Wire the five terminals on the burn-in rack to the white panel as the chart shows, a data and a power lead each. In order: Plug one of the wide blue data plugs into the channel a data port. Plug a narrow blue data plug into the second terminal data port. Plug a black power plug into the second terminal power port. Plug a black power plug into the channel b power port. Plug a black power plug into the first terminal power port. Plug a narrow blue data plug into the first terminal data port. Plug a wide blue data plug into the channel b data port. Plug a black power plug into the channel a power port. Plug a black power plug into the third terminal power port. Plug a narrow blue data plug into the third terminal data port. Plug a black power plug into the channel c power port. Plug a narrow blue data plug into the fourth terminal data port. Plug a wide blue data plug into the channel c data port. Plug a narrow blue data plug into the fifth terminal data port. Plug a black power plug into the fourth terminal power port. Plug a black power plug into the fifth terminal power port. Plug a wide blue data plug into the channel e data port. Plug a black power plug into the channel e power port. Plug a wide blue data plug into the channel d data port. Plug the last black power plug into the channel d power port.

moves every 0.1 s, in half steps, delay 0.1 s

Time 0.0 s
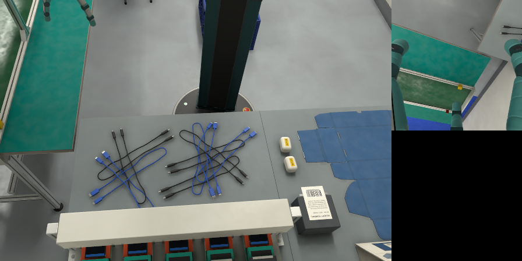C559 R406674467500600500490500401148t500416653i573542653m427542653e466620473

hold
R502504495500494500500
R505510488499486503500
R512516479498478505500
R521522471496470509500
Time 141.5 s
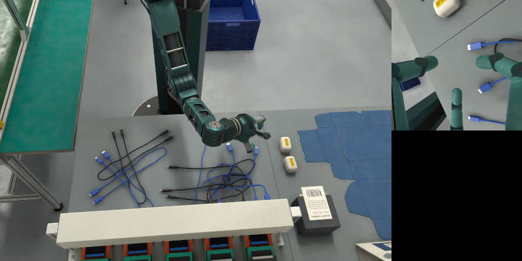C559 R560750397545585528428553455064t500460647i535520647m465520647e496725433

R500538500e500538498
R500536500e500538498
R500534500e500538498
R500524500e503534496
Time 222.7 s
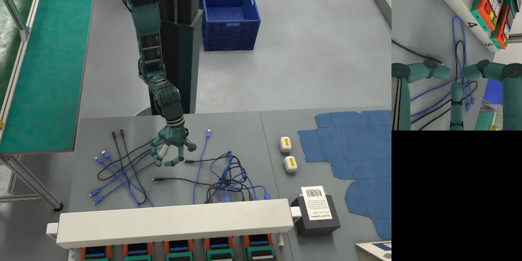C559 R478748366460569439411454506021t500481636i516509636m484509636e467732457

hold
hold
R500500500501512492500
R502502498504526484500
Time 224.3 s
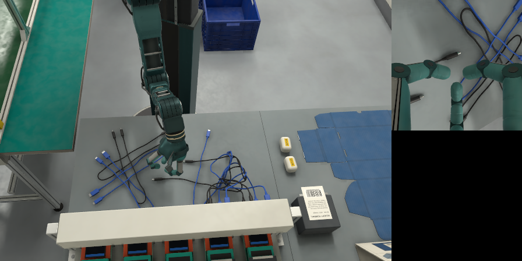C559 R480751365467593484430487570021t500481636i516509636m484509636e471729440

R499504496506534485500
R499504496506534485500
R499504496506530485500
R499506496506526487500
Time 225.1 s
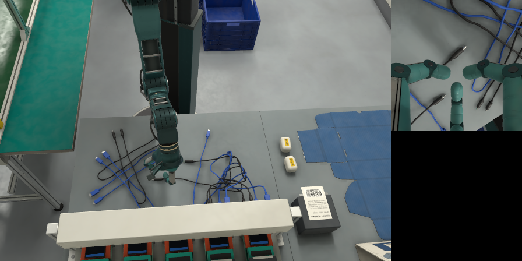C559 R480756362481598501457490590021t500481636i516509636m484509636e471727435

R500500500500500500500
hold
R500502500500500502500
R500510500500496512500
R498520500501490522500
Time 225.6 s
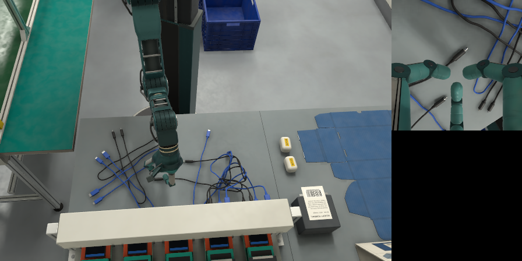C559 R480756362479598501457490590021t500481636i516509636m484509636e472727435

R498526502500486528500
R498528502499486532500
R498530502499486534500
R498530502499486532500
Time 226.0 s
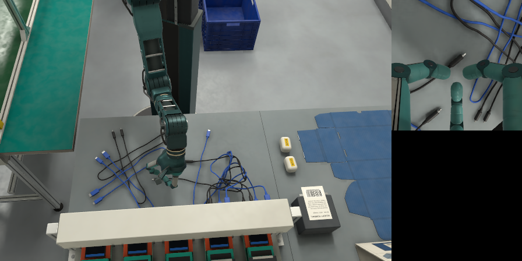C559 R479762362458591499452479585021t500481636i516509636m484509636e475727437

R498534502499490520500
R496536499499496508500
R496532499
R498522500
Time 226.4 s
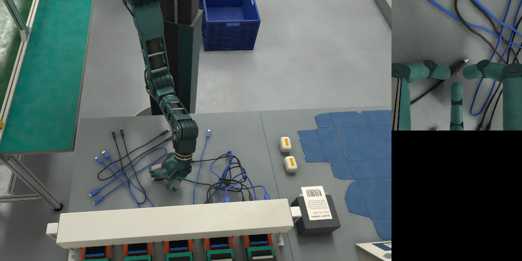C559 R478769362447585496450473583021t500481636i516509636m484509636e475728439

R498512500500500500500
R500508500
hold
hold
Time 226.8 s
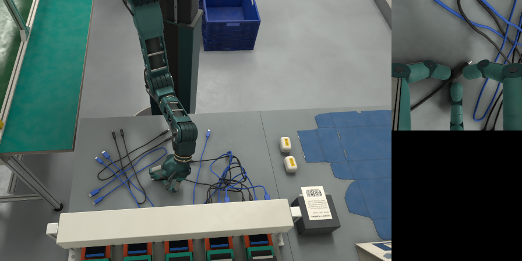C559 R478770362447585496450474583021t500481636i516509636m484509636e475728439

Rt500505500i496498500m503498501
hold
Ri496497500
Rt500504500i496497500m504498500
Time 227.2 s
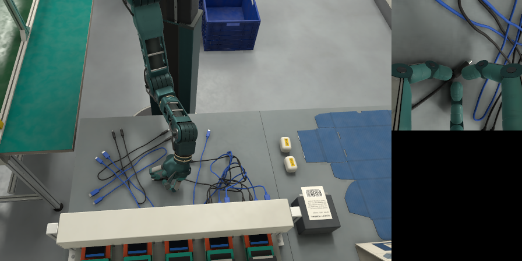C559 R478770363448585496450473583015t500485636i513508637m486508636e475728439

Rt500504500i496497500m504498500
Ri496497500
Rt500499500i500500499m504498500
Rt500498500m504498500
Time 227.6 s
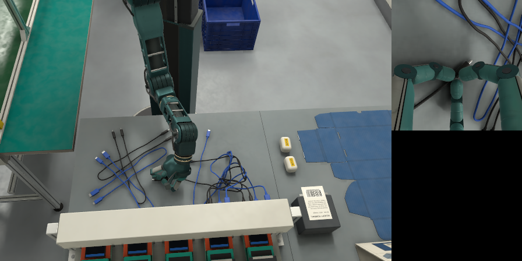C559 R478770362447585496450473583008t500488637i511506636m489506636e475728439

Rt500500499m499500500
Rt500504498i496497498m503498497
Rt500505497i494497497m504498496
Rt500505498
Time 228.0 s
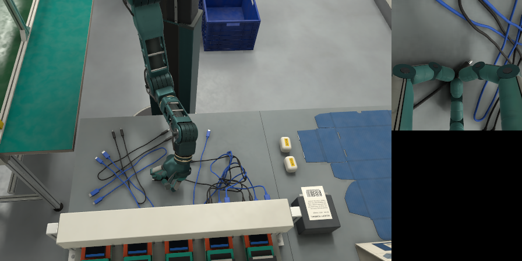C559 R478771362447585496450473583007t500488636i510506635m491505636e475728439

Rt500505497i495497498m506497496
Rt500506497m507496495
Rt500506496
R498502500m507495494
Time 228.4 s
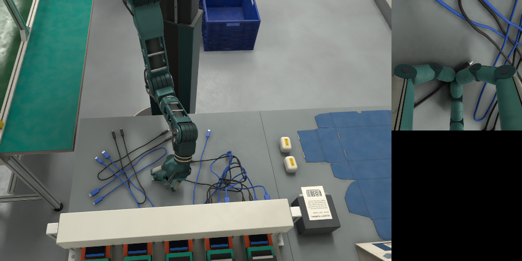C559 R478771362447585496450473583003t500489636i506504633m491505636e475728439

R498494500t500507495i495497497m509495493
R505488505
R520480515t500506496i496498498m509495494
R534478527t500505497i497498499m507496495
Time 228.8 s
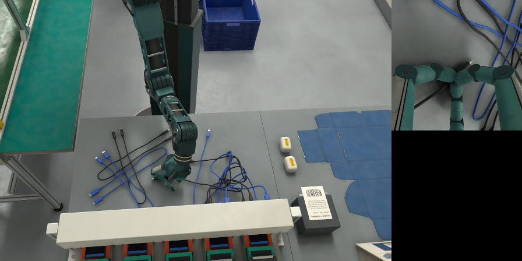C559 R479769363447585496450473583002t500490636i505503633m491505636e475728440

R545480535
R549480538t500506497
R547478535
R535474525500498500500
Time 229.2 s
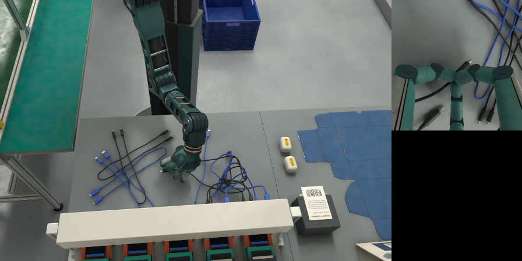C559 R489764370447585495450474583002t500490636i505503633m491505636e478728442

R517468511500492498500
R501466496500482500500
R494470485502472500500
R492476483504466503500
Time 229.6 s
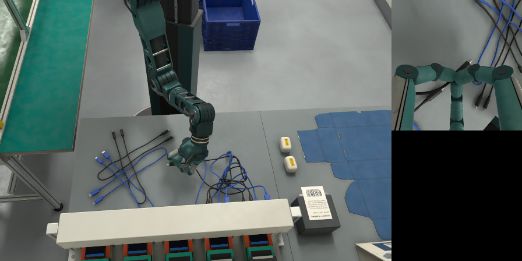C559 R492758372448585491445474579001t500490637i505503633m491505636e479728443

R491480480506462503500
R493484481505462505500
R493488481503462505500t500506496i496498498m509495494
R493490481501462504500m508495495
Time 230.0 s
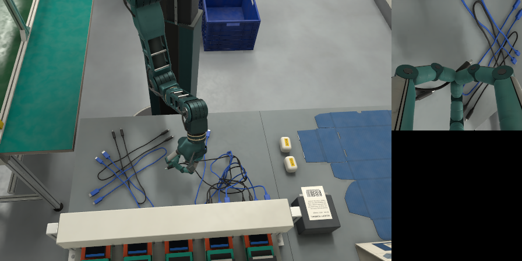C559 R490754367450584479424470558001t500490637i505503633m491505636e477729442

R490490482501462504500m508495494
R492490483499462504500
R492492483497462504500
R492494483497464504500
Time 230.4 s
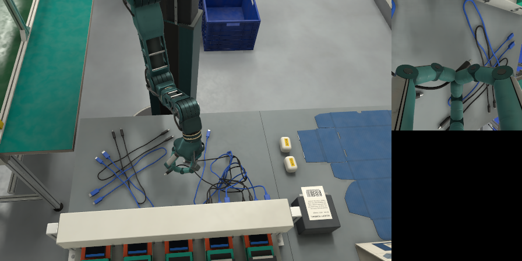C559 R489752363456583465412467534001t500490637i505503634m491505637e474729442

R493494481497464504500
R493496481497462504500
R493498481496462501500
R493502479496462501500
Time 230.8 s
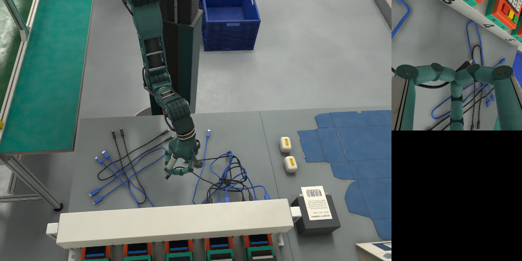C559 R488751358465581452407465510001t500490637i505503634m491505637e472729443

R493504479496462501500
R495508479496462501500
R497514479498462500500
R497518477498462498500
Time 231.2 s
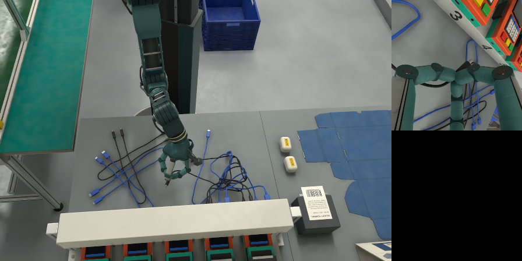C559 R487752354480579442408464484001t500490637i505503634m491505637e469729442

R497520477497462495500
R498520473497464493500
R500520470497468493500
R501518464499478494500
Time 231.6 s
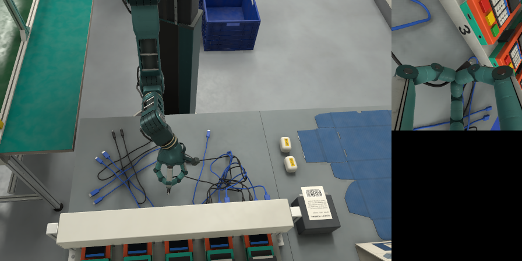C559 R487756348499578437414467460001t500490637i505503634m491505637e467728438

R502516458500490498500
R503510464t500507495i495497497m509495493
R503504482500500500500i496498498m508495494
hold
